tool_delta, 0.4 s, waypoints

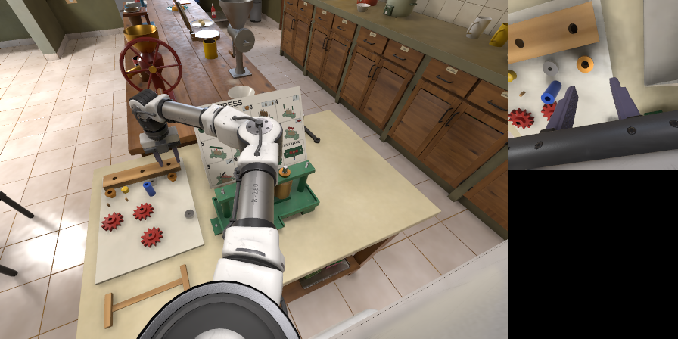R -297 558 532, -1 100 0, 93 1 37, 46. Base. Head -22 49. Camera 680, 0 75 66, 100 0 0

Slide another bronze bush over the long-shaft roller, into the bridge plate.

R513485564500501500500 B500500500
